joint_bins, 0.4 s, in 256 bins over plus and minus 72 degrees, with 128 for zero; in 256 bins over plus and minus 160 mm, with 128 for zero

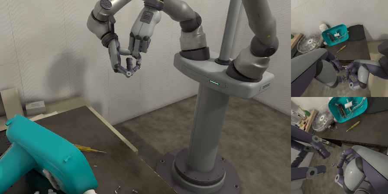R joints -12 58 55 33 71 19, 558 38 933, -64 70 -30, 68 35 -65, 0, tips 18 42 113, 24 57 114, 5 32 79, -11 27 70. L joints -30 39 80 -37 59 77, 586 45 1007, -17 -26 -95, -85 -45 28, 17, tips 17 -35 137, 24 -68 138, 5 -69 138, -11 -31 88. Camera 1171 747 1340, -58 -65 -49, -76 65 5

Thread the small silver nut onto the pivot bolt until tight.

126 115 148 133 133 143 0 128 129 128 128 127 128 128 128 128 128 128 128 126 133 102 147 164 110 42 128 128 128 128 128 128 128 128 128 128 128 128
